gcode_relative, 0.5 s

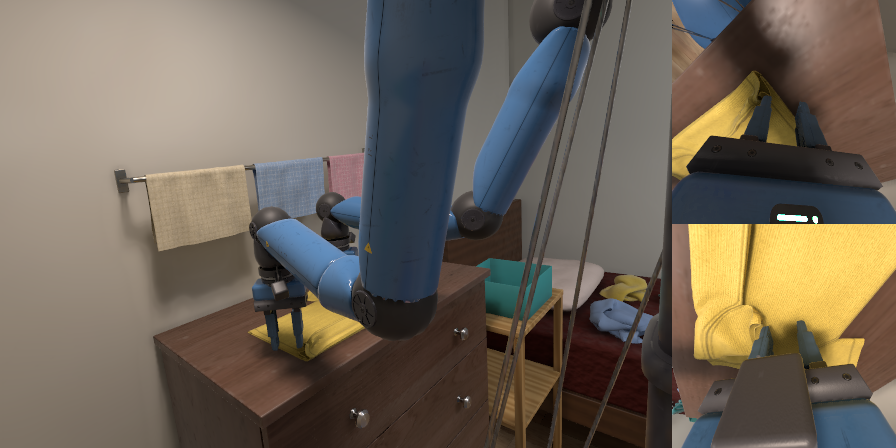R 525 -72 215, -1 0 -100, 85 53 -1, 36. L 460 147 219, -1 0 -100, 71 71 -1, 36. Base. Camera -107 534 558, 71 -68 -18, -70 -70 -10

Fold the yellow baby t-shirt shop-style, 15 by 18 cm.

T1 G91 G1 X21.3 Y8.6 Z11.0 A0.1 B-0.4 C0.0 S36.4
T2 G91 G1 X18.3 Y7.8 Z9.0 A0.1 B0.0 C0.0 S35.8
